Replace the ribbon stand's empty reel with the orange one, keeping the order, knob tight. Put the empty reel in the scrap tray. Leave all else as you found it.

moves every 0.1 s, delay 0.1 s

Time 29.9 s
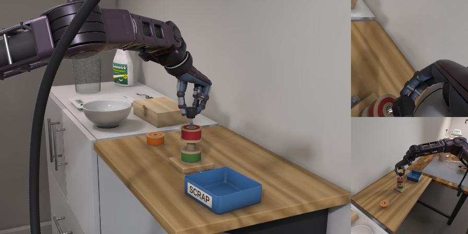C515 R511572539500600500576500565025t512515604i520552605m505554605r492534548l482535543e459518467

R480506461499512500500t501513498r500501499e484494466
R478514458500515500500
R480521461500516500500t501514497r500501499
R485532470500515500500t501516497i499493498m500492497r500501499
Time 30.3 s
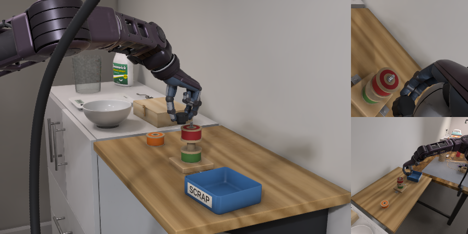C515 R506573527500600500584500554025t512515605i520552605m505554605r491535548l482535543e454516454

R489541479500514500500t501513498i499495499m500494498e500527485
R493546489500511500500r500501500
R497546496499507500500
R499538500499503500500i499494498
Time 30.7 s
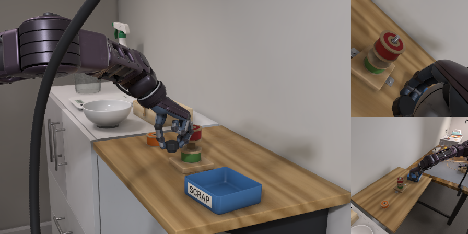C515 R500588516500600500594500535025t512516605i520553605m506554605r492536547l482535543e453525447

R499528501500501500500
R499515501
R499505500
hold
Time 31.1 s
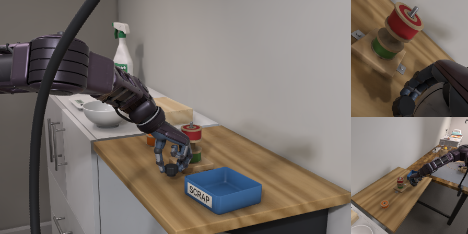C515 R500600516500600500595500533025t512516605i520553605m506554605r492536547l482535543e455531449

hold
R499503501
R499507501
R499508501
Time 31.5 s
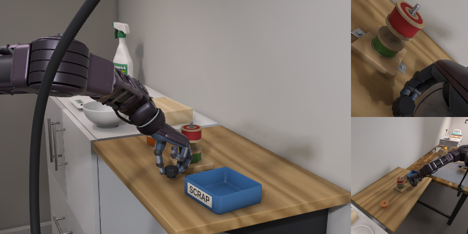C515 R500601515500600500595500533025t512516605i520553605m506554605r492536547l482535543e455531449

R499506501t501510498i499496498m500495498
R499503501t500503500i500499500m500498500
R499502501t500499500i500501500m500501500
Rt500497500i500503500m500503500
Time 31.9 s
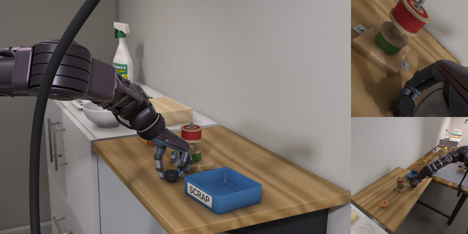C515 R500603516500600500595500533026t512515605i520553605m506554606r492536547l482535543e456533449

Rt500495500i500505500m500505500
Rt500492500i500513500m500513500r500500501l500498502
Rt500497500i500511500m500510500r500498505l500499502
Rt500502500r500499504l500498504
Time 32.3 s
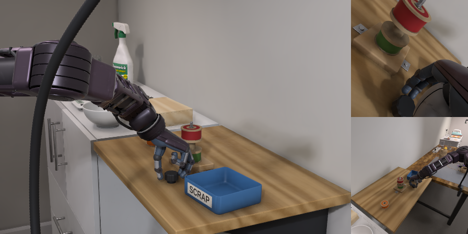C515 R500604516500600500595500533041t512509605i520562605m506563606r492536548l482534544e456533449

Rl500500503
R499494500t500493500i500510500m500510500r500498503
R499485500i500510500r500498503l501500501
R499473501l500500501
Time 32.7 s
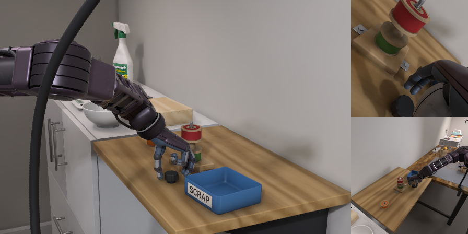C515 R500603515500600500595500533051t512507605i520571605m506571606r492533553l481534547e456533449

R499461501l500500501
R500453502r500501501l500500501e492473498
R501449505e493472502
R504453513r500501501l501499502
